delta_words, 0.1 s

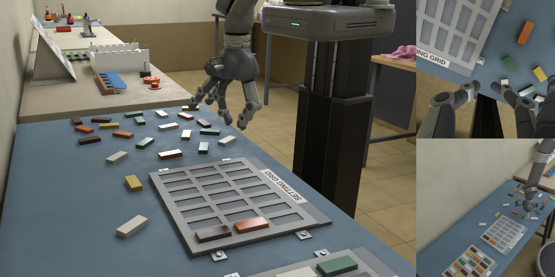R 65 320 943, 0 100 1, -68 -1 73, 21, tips 0 -24 176, 30 125 157, 0 21 178, -30 125 157. Base. Camera 419, 0 37 93, 100 0 0

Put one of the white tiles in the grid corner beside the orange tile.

R left 9 down 13 away 47 ccw 4 close 1t500500500i500500500m500501500r500500500 B500500500
